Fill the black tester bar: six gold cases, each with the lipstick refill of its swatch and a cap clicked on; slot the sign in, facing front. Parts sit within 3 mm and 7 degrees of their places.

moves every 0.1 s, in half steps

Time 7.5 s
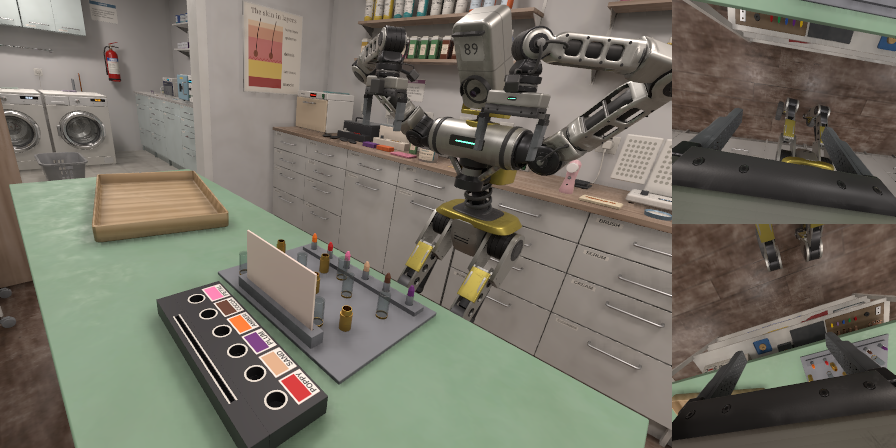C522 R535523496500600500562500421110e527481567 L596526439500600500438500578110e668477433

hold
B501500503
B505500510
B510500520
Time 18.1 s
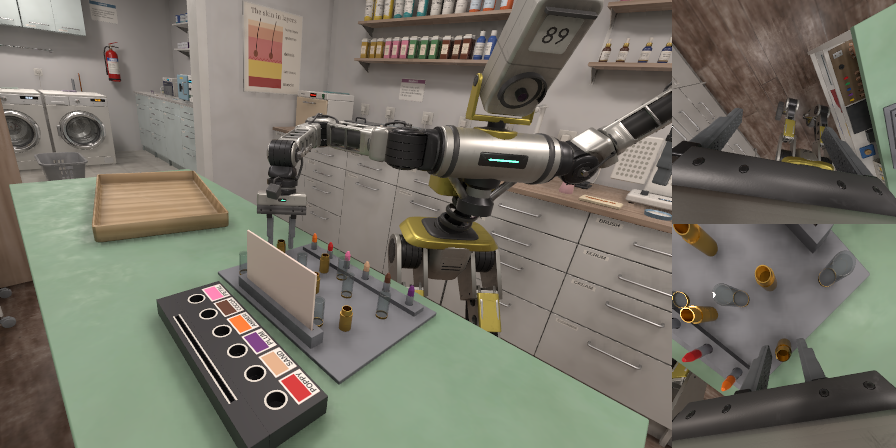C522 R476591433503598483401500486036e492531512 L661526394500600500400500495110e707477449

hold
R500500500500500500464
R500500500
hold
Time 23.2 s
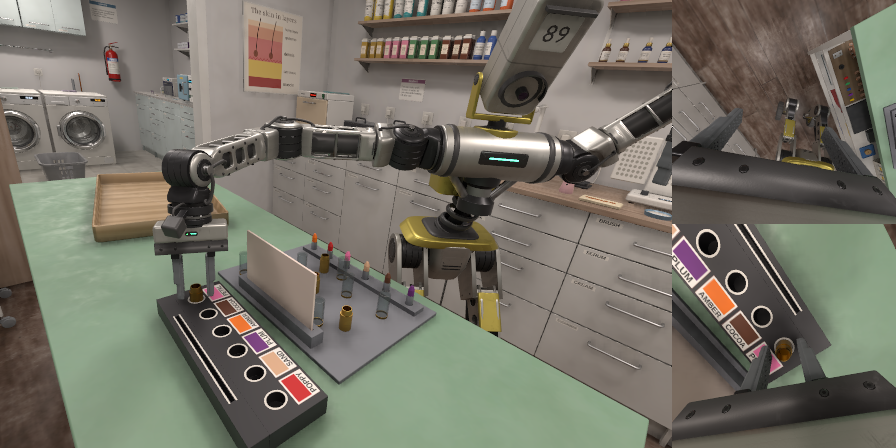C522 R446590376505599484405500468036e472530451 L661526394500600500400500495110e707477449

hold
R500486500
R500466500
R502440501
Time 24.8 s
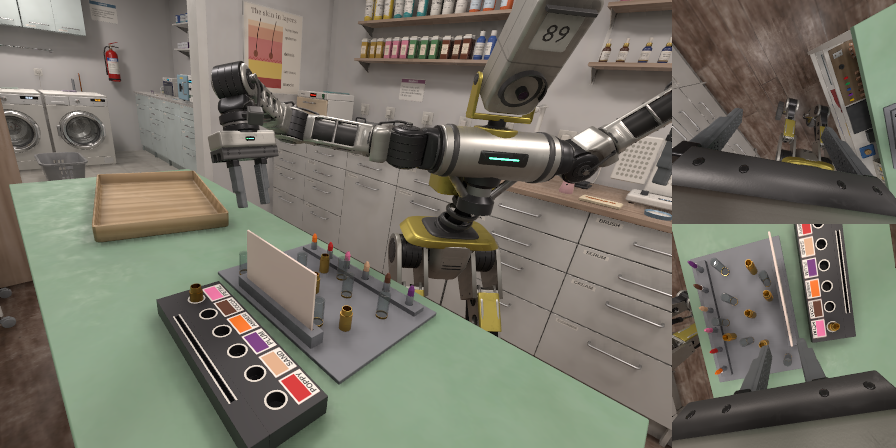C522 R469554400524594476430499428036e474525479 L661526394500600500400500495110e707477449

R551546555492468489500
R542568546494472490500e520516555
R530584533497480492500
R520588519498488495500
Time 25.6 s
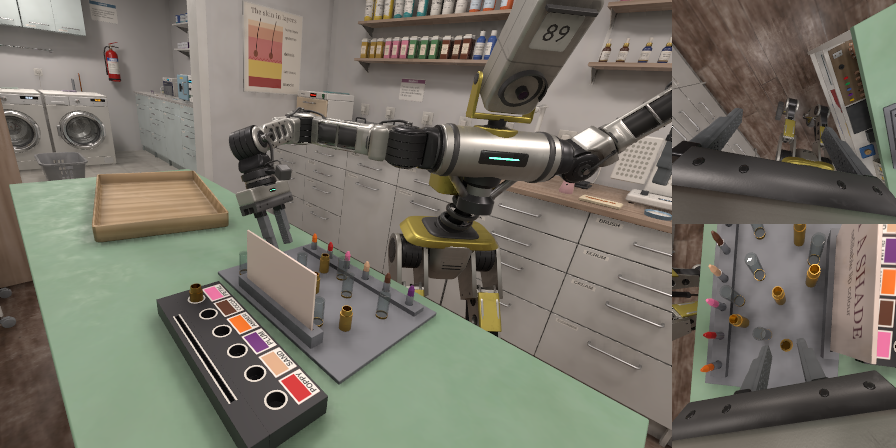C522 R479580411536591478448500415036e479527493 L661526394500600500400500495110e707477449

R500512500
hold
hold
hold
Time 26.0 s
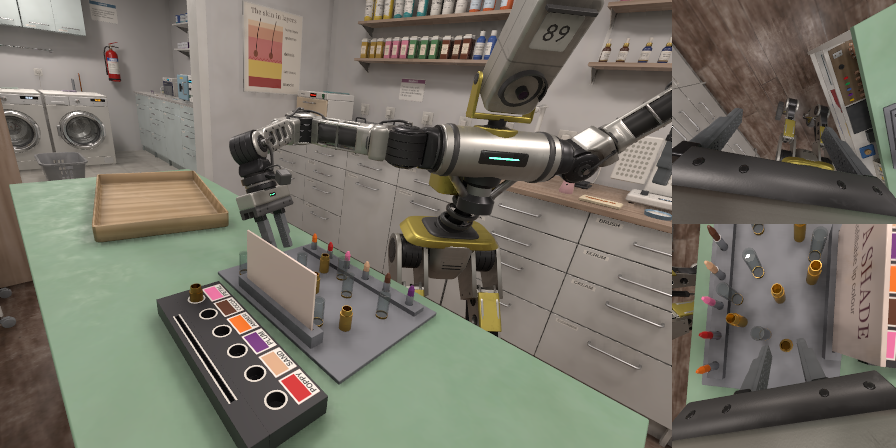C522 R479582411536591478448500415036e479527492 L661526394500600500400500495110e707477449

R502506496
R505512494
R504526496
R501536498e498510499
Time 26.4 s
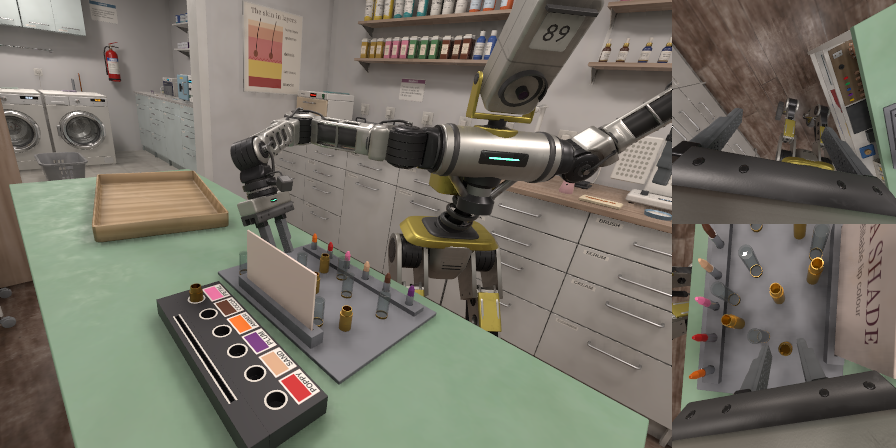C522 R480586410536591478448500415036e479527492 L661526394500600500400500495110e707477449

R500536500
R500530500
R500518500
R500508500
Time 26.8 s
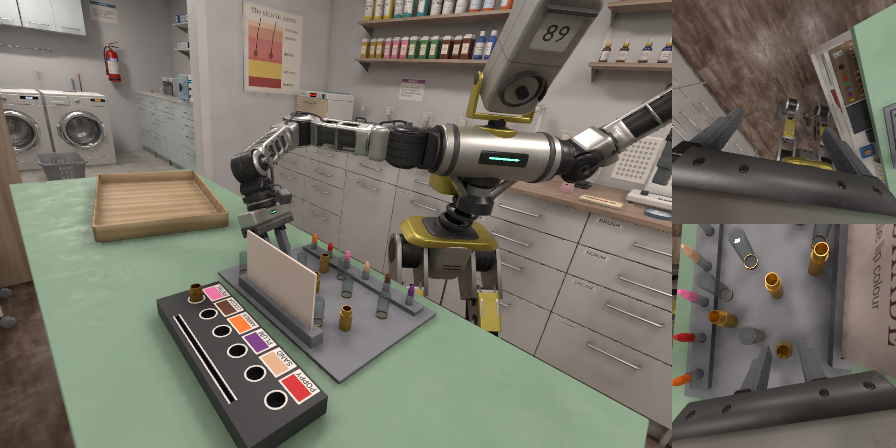C522 R480591410536591478448500415036e478529491 L661526394500600500400500495110e707477449

hold
R500502500
R500500500500500500464
R500500500
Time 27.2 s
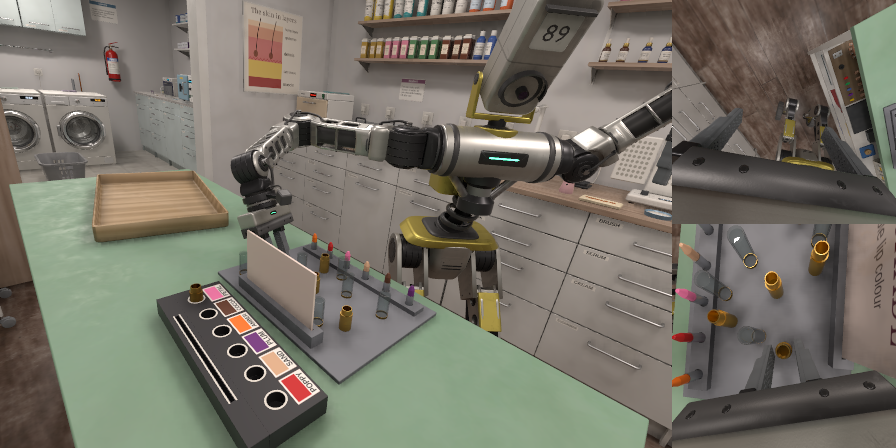C522 R480591410536591478448500415021e478529491 L661526394500600500400500495110e707477449

hold
hold
R500496500
R500476500
R500452500
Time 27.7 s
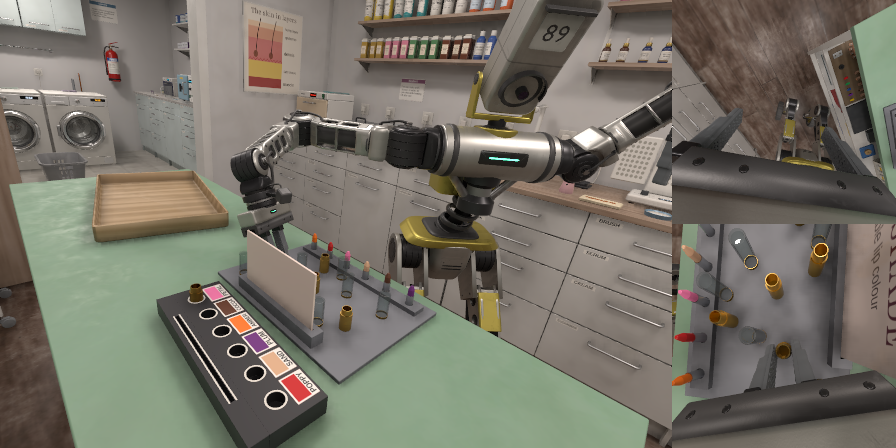C522 R479589410536591478448500415021e478528491 L661526394500600500400500495110e707477449

R499424497
R498406495e499498497
R494398490500502500500e496498487
R488400480e488498471
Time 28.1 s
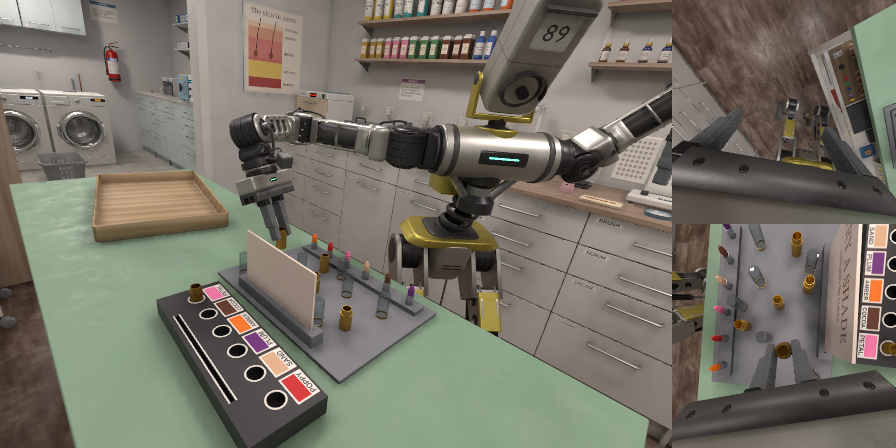C522 R479571409535591477447499415021e478527491 L661526394500600500400500495110e707477449

R479412462500504500500
R469428442500506500500
R458462423501508498500
R451488410500510500500
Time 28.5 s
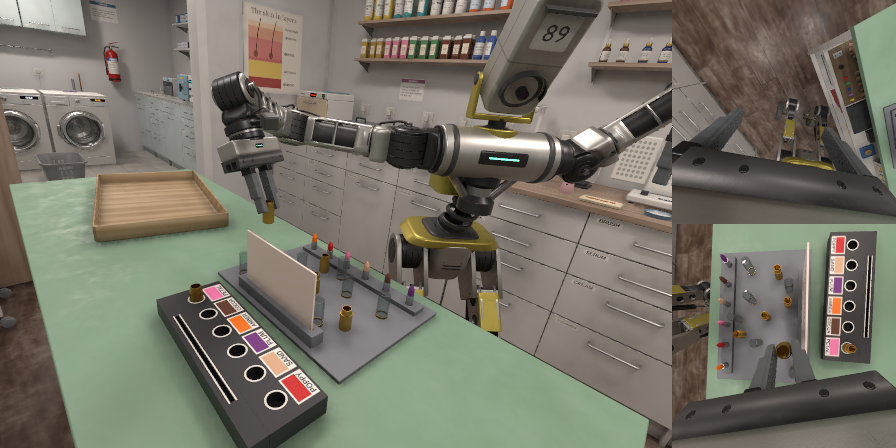C522 R472556398535591476444500417021e474526477 L661526394500600500400500495110e707477449

R447500406499512502500
R447502406499512502500
R447510409499512502500
R450522412499510502500
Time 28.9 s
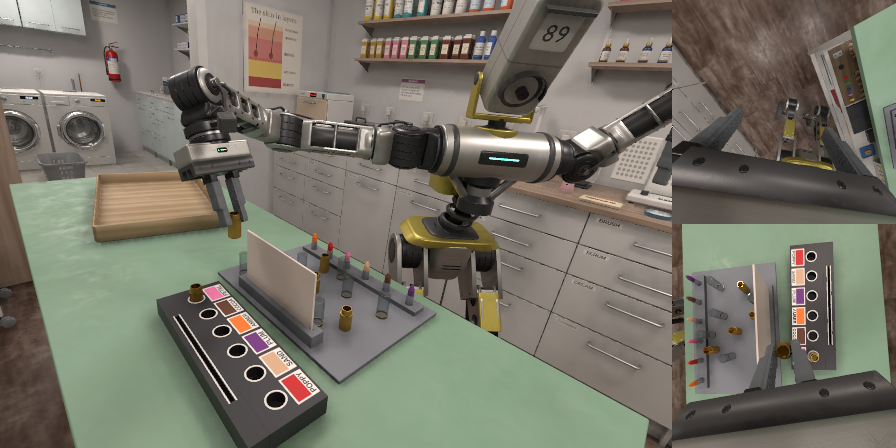C522 R462556378533591474437501422021e472527455 L661526394500600500400500495110e707477449

R461550431499508502500
R471576452499506502500
R481582475
R490574488499502502500
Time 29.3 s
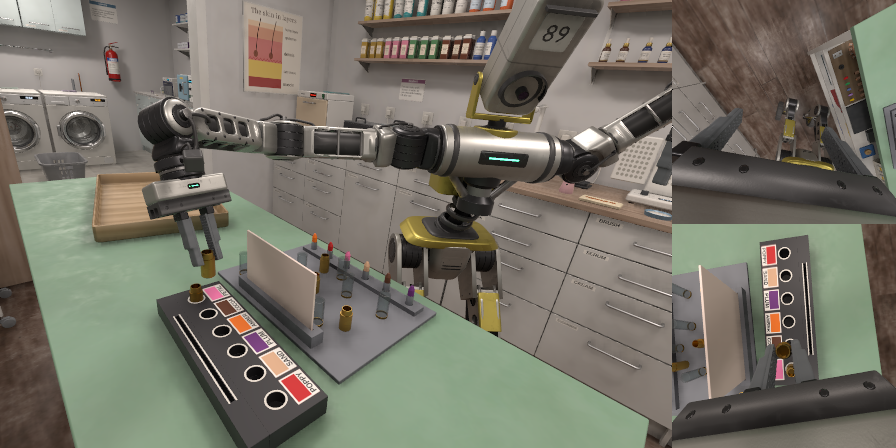C522 R456569367532591472434500425021e474530444 L661526394500600500400500495110e707477449

R496550498
R497530501
R499516502
R500510500
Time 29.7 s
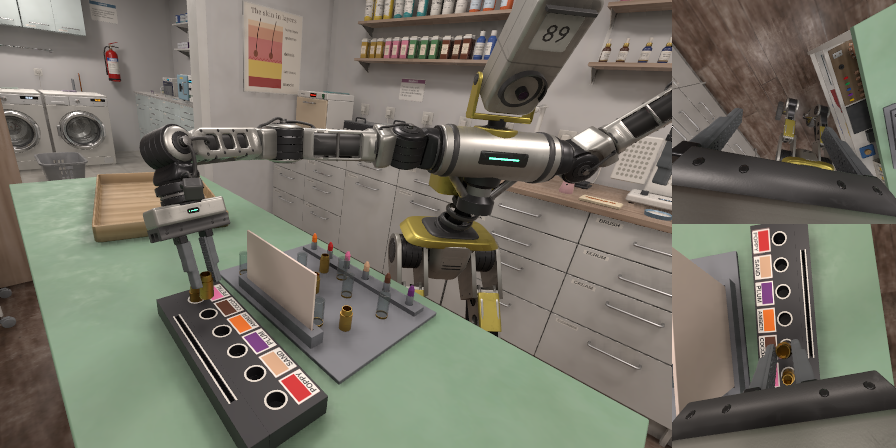C522 R455577367531591472434500425021e473531445 L661526394500600500400500495110e707477449

hold
hold
hold
R501522498
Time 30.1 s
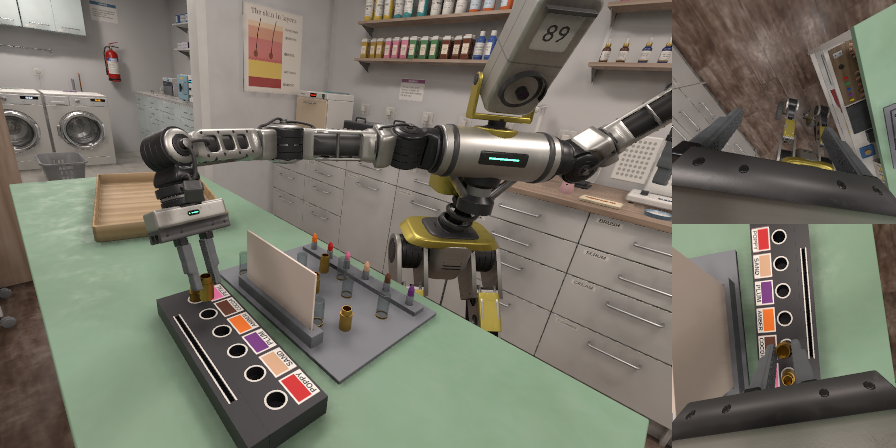C522 R455578367531591472434500425021e473531445 L661526394500600500400500495110e707477449

R503542499
R500544500
R500532500
R500524500
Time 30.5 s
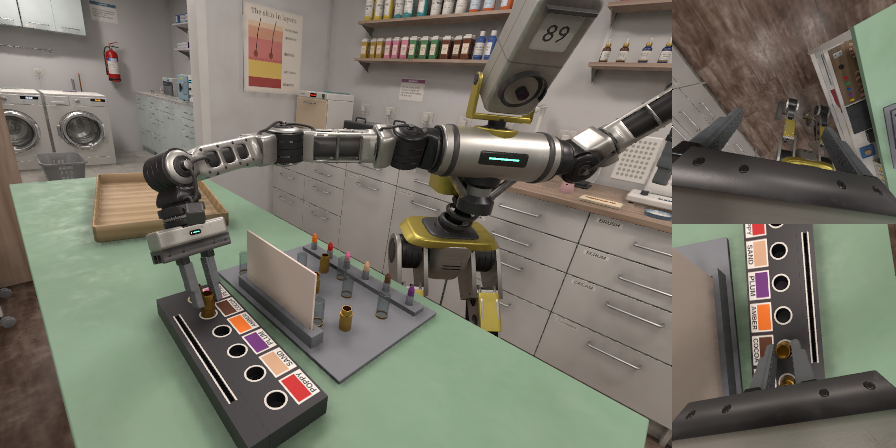C522 R455586366531591472434500425021e473532445 L661526394500600500400500495110e707477449

R500520500
R500516500
R500510500
R500504500
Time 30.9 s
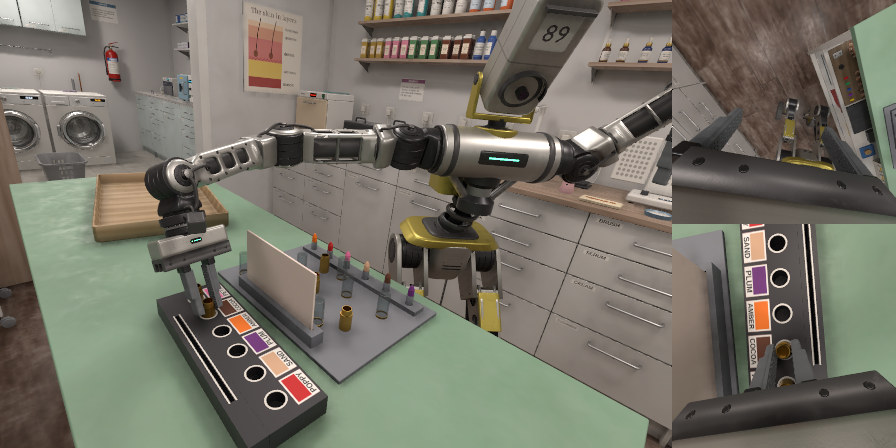C522 R455589366531591472434500425021e474533444 L661526394500600500400500495110e707477449

R500502500
hold
hold
R500502500500500500515
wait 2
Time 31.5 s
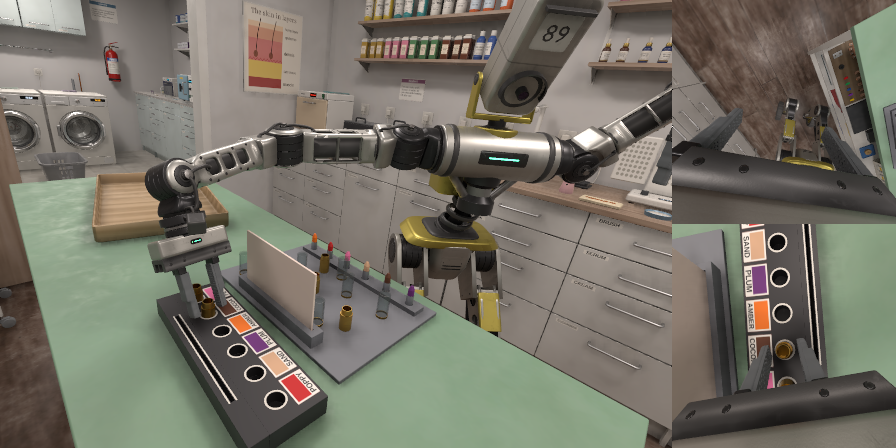C522 R455590366531591472434500425036e474533444 L661526394500600500400500495110e707477449

hold
R500486500
R500464500
R501438503
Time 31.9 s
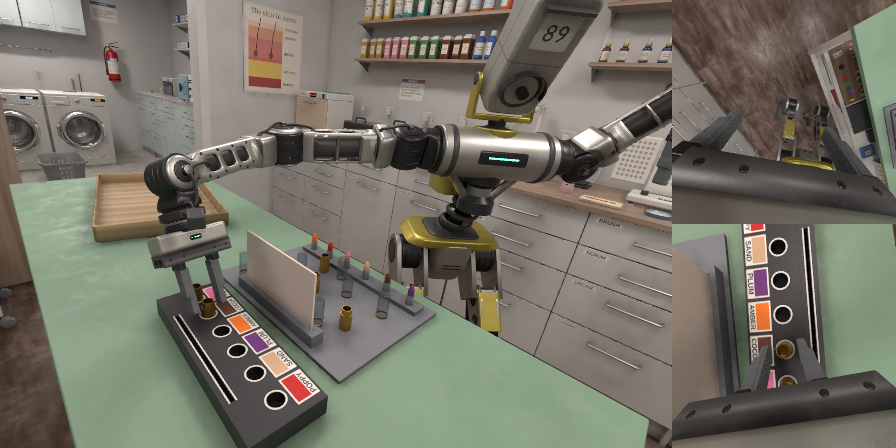C522 R455586366531591472434500425036e473532445 L661526394500600500400500495110e707477449

R504418504
R510406512500498500500
R517402520500496500500
R529408532500494500500
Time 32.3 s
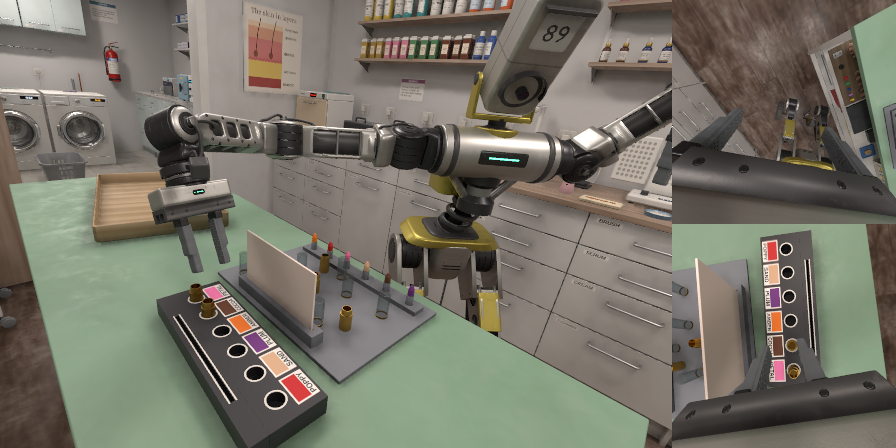C522 R457567369532591472435499424036e473529447 L661526394500600500400500495110e707477449

R543420544500492500500
R553440556501488498500
R562462567501486498500e494494569
R568480574501486498500e500496580
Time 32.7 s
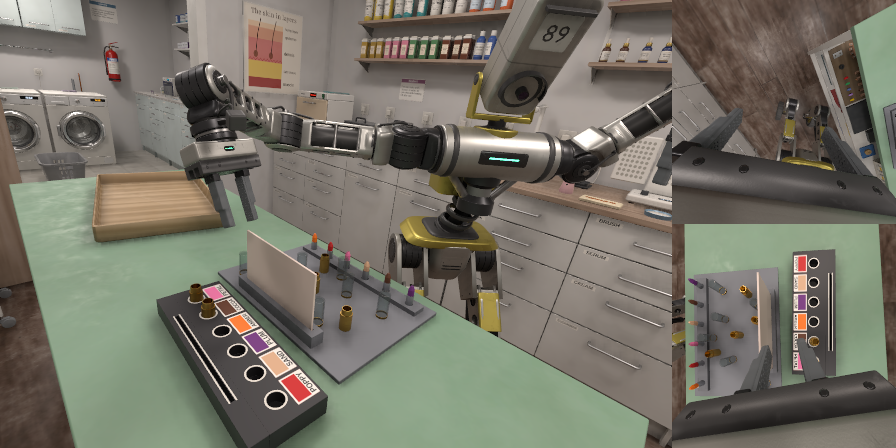C522 R466554378533591474440499420036e472527459 L661526394500600500400500495110e707477449

R573494577501484498500e505498583
R573500577501484498500
R573502577501484498500
R573504577501484498500
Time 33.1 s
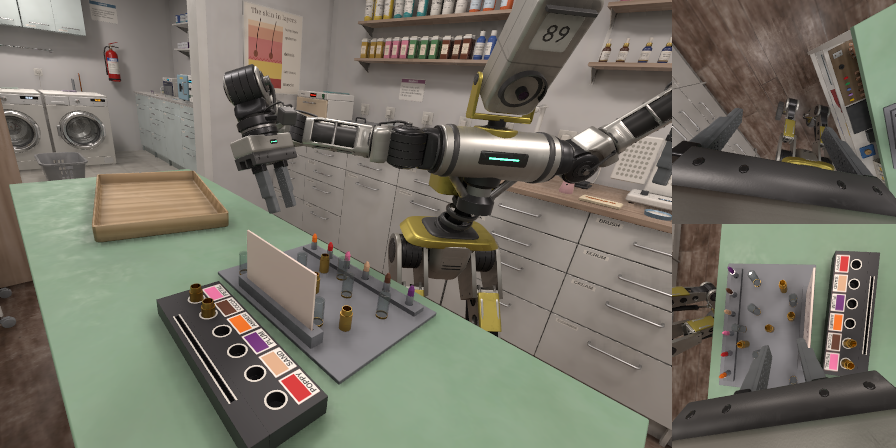C522 R481553395535591478449499414036e474526477 L661526394500600500400500495110e707477449

R573510577501484498500
R569526573501486498500
R561546566501486498500e528514570
R549566554501488498500
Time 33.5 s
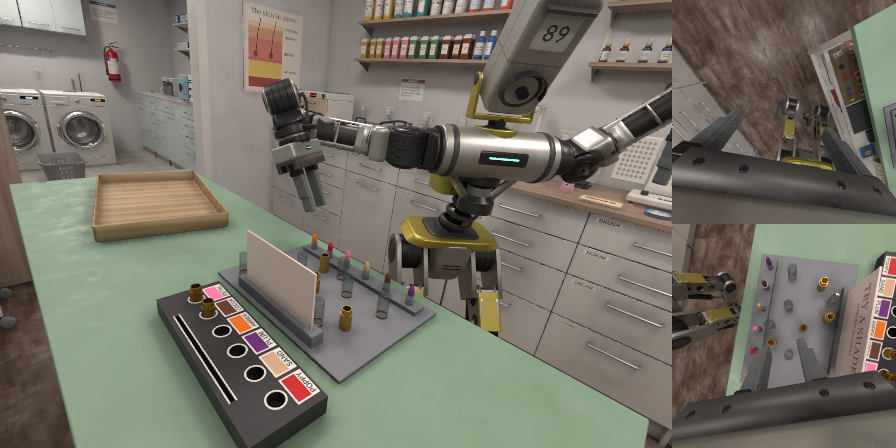C522 R497558413537591482459499409036e479527492 L661526394500600500400500495110e707477449

R537584539501492498500
R523588525501496498500
R512578513
R504558504500498500500
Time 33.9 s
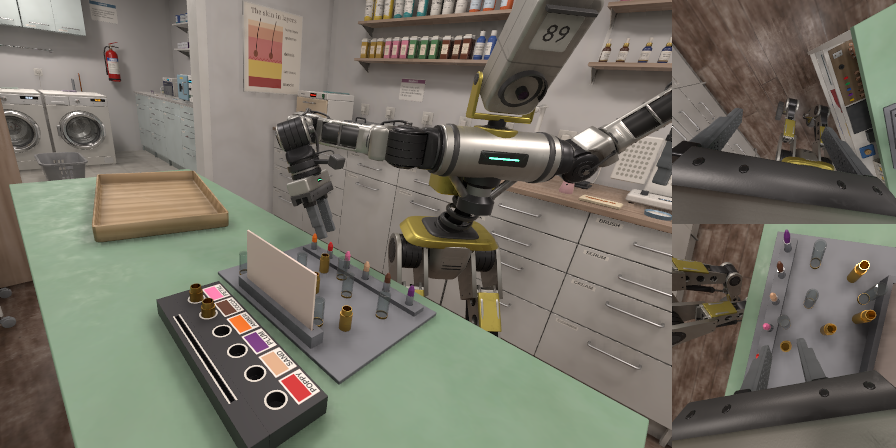C522 R502574419539591484462500407036e483528500 L661526394500600500400500495110e707477449

R502538501
R500522500e499510502
R498512499e499508497
R498506499
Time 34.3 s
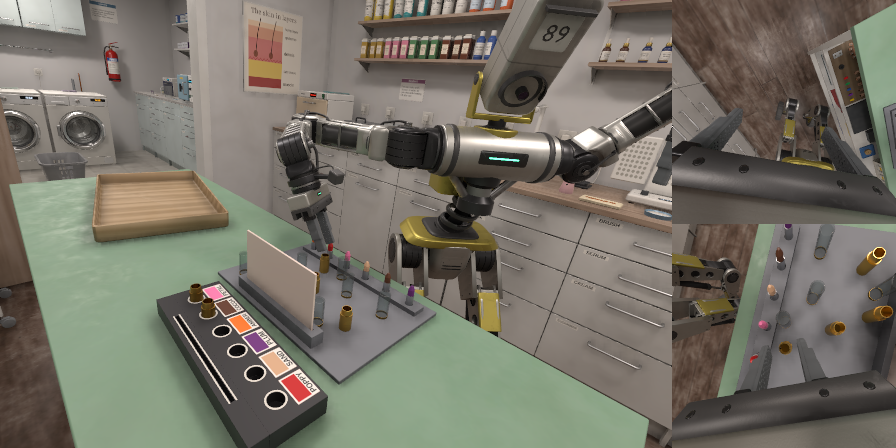C522 R503582419539591484463500407036e483529500 L661526394500600500400500495110e707477449

R500502500
hold
hold
R501520503
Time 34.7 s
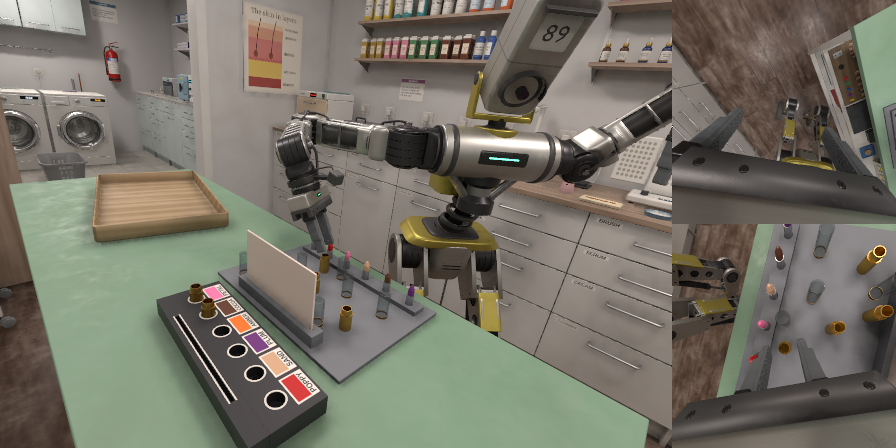C522 R503582419539591484463500407036e483529500 L661526394500600500400500495110e707477449

R503542504
R501546503
R500536500
R500520500
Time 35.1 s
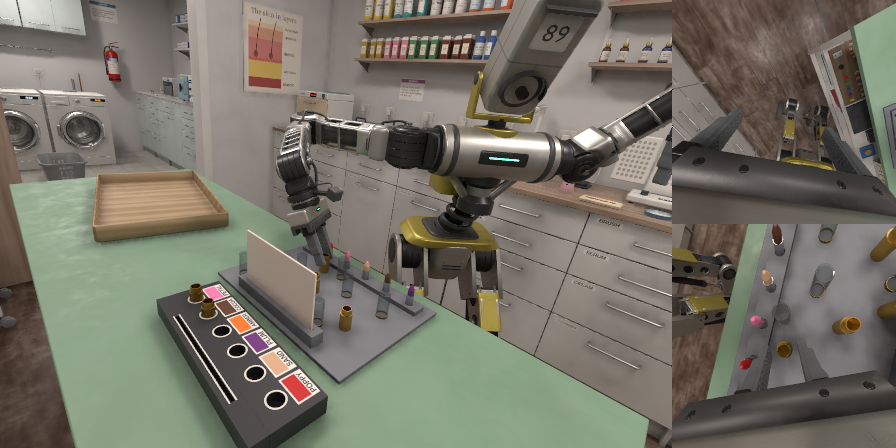C522 R503591419539591485463500407036e482528499 L661526394500600500400500495110e707477449

R500508500
hold
hold
R500500500500500500464
hold
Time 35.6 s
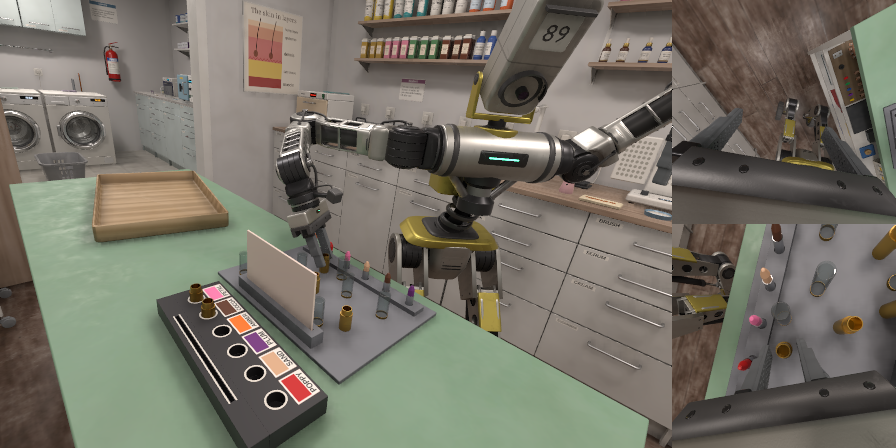C522 R503591419539591484463500407022e482528499 L661526394500600500400500495110e707477449

hold
hold
R500496500
R500474500
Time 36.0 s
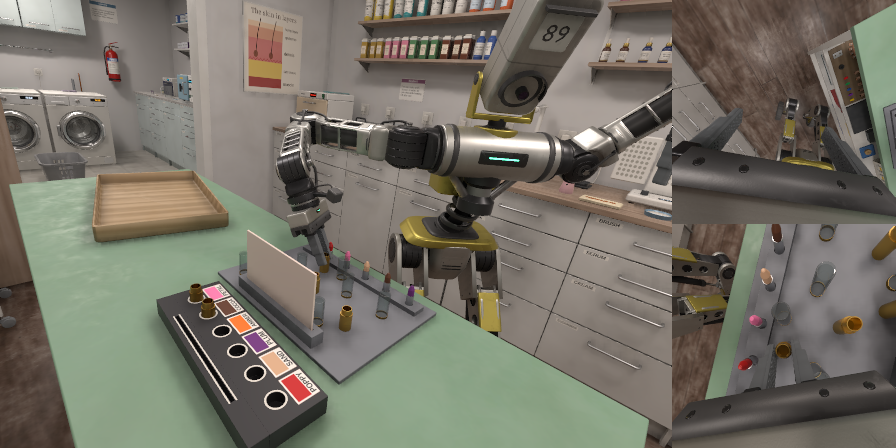C522 R503590419539591484463500407021e482528499 L661526394500600500400500495110e707477449

R499448497e504504509
R496422494500502500500e499506502
R493404487501504498500e496500491 Le501498498
R485398477501508498500e486494475 Le501502498
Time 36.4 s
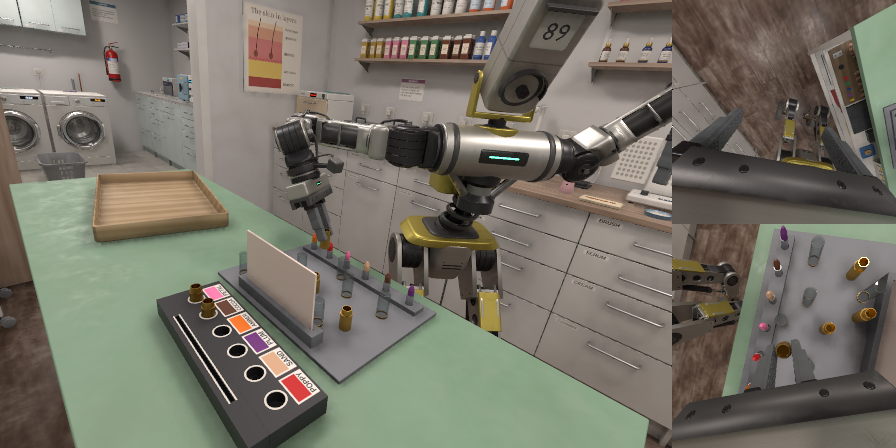C522 R502576418539591483462499408021e482528499 L661526394500600500400500495110e708476449

R479402462501512498500e478494460 Le499504502
R466418443500518500500e471496443
R455436426500522500500
R446462412500528500500
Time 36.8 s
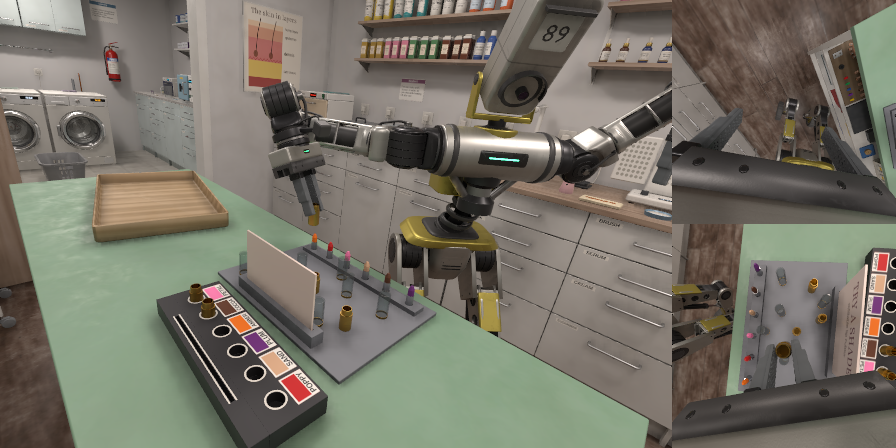C522 R495558407537591479451500413021e477527488 L661526394500600500400500495110e707477449

R442484406500530500500
R438496404500532500500
R437500403499532502500
R437502403499532502500
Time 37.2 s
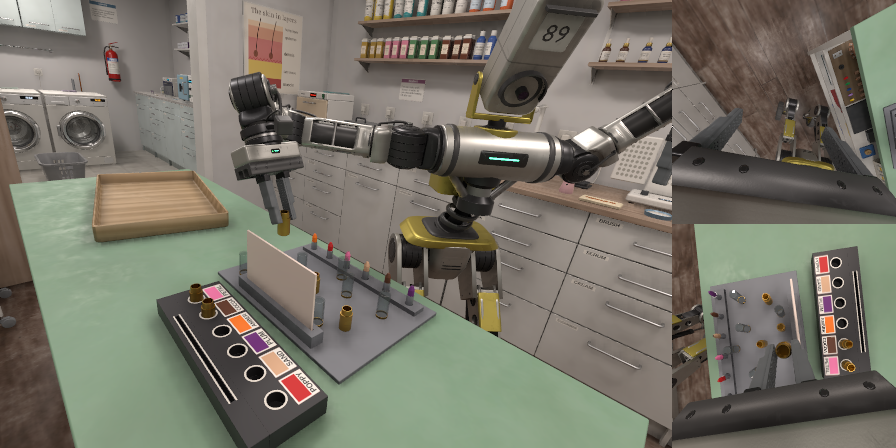C522 R481555384531591471431501428021e472526471 L661526394500600500400500495110e707477449

R437504403499532502500
R438514404499532502500
R439526407499530502500
R447548419499526502500
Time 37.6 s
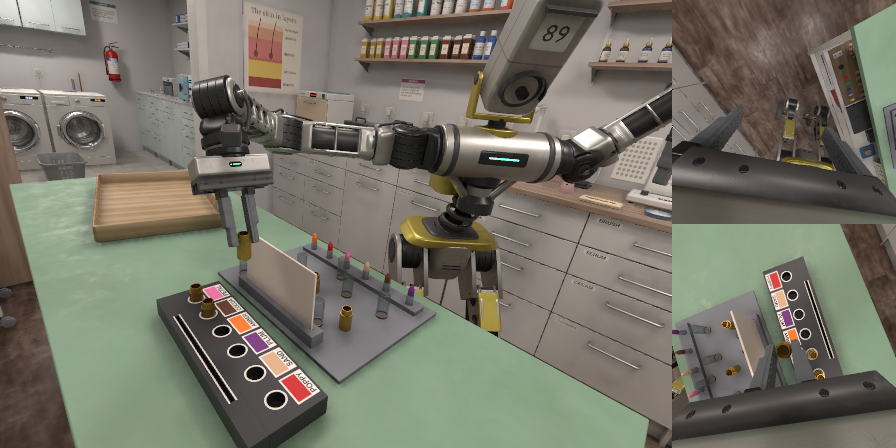C522 R469559364524591465417501445021e472528453 L661526394500600500400500495110e707477449

R456570436499522502500
R471580459499514502500
R483574480499508502500
R492554494
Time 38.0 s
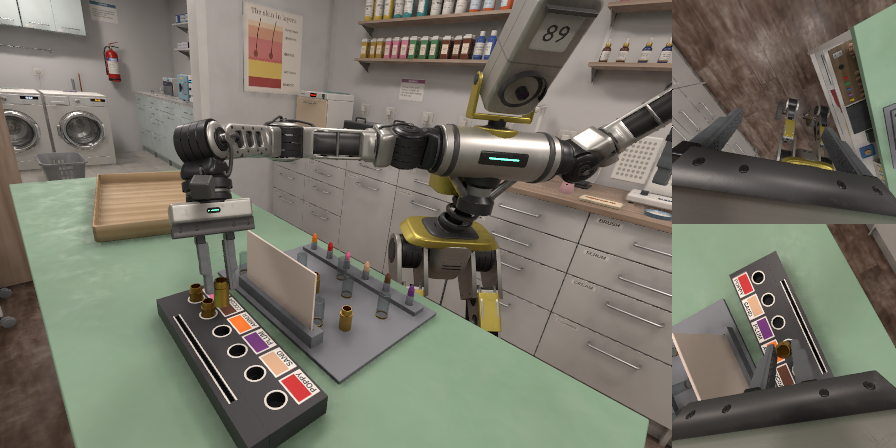C522 R464574357520591463412501453021e473530446 L661526394500600500400500495110e707477449

R498532499
R500518500
R499510502
hold
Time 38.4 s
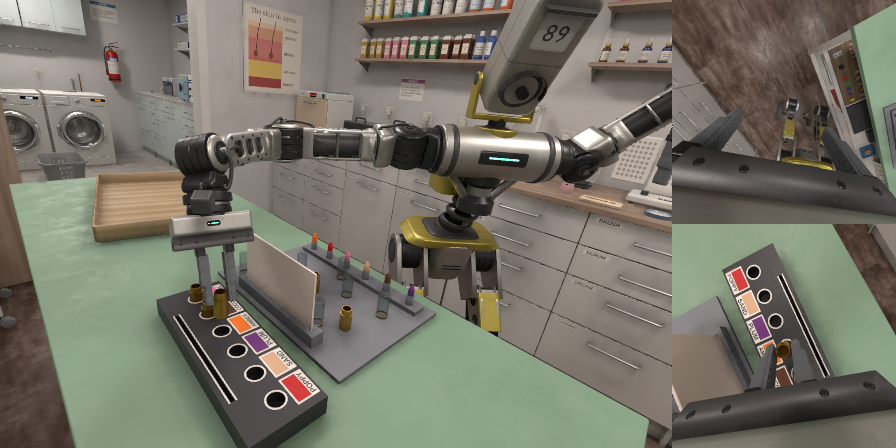C522 R463578357520591463412500453021e473531446 L661526394500600500400500495110e707477449

R500500500
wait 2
R500520500
R500540500
R500546500
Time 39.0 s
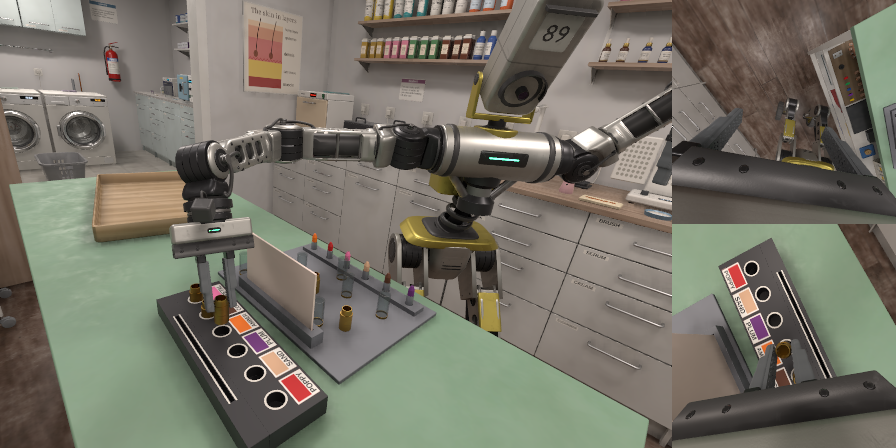C522 R464582357520591463412500453021e473531446 L661526394500600500400500495110e707477449

R500536500
R500526500
R500518500
R500514500
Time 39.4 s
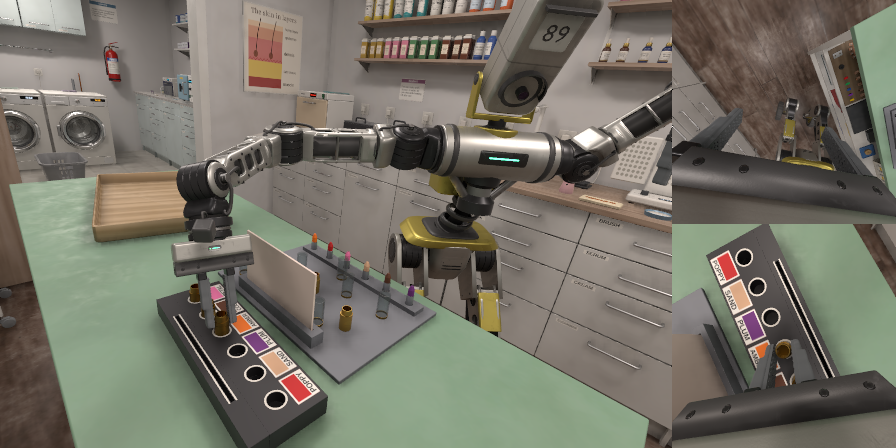C522 R463588357520591463412500453021e473532446 L661526394500600500400500495110e707477449

R500510500
R500506500
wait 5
R499502502
hold
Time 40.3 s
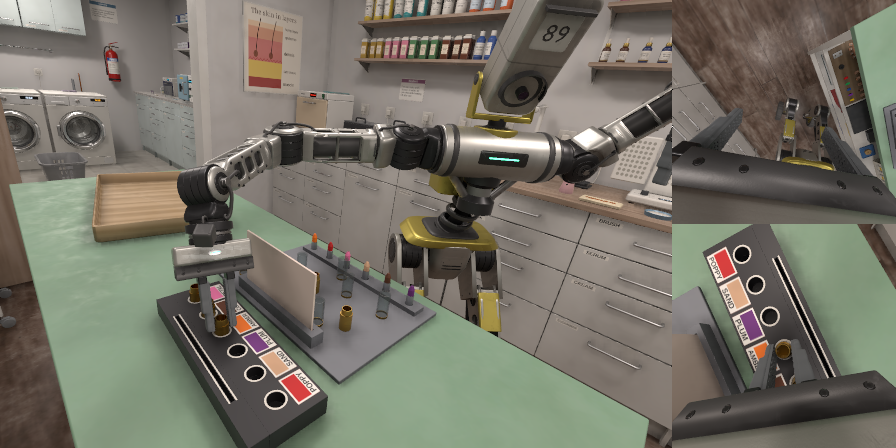C522 R463589357520591463412500453021e473532446 L661526394500600500400500495110e707477449

hold
R500502500500500500515
hold
hold
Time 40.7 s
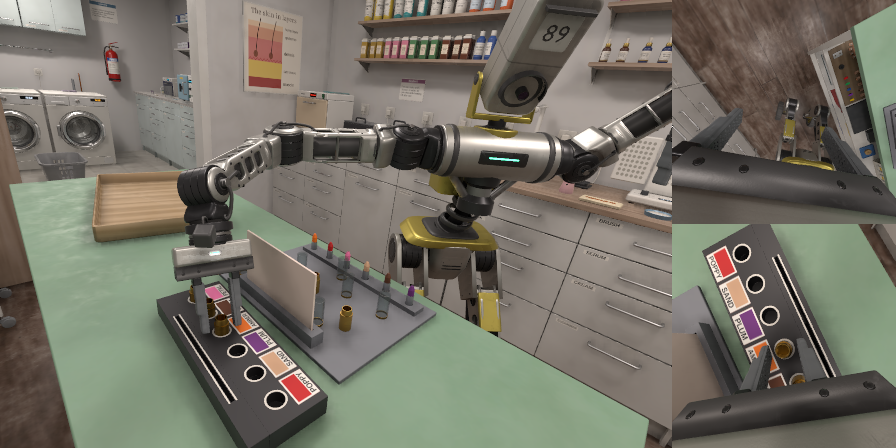C522 R463590357520591463412500453036e473532446 L661526394500600500400500495110e707477449

hold
R500486500
R500462500
R503434504
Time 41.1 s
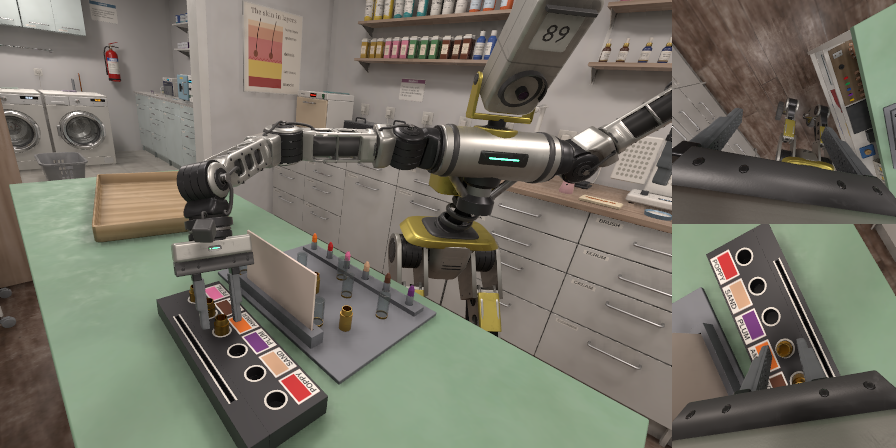C522 R463586357520591463412500453036e473532446 L661526394500600500400500495110e707477449

R506410505
R513398513502502501500
R520396523
R532406539502504501500
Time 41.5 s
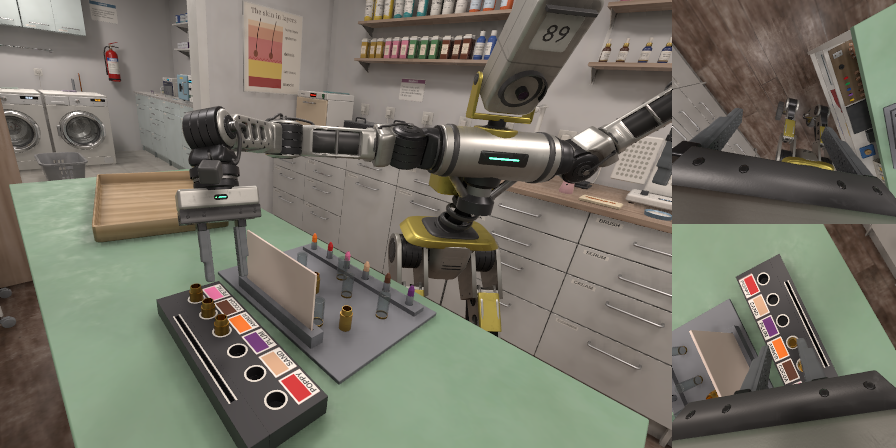C522 R466566360519591463412500453036e473529449 L661526394500600500400500495110e707477449

R545422554504508502500
R558446567504508502500
R566472578504508500500e497494572
R570492582504510500500e501500574
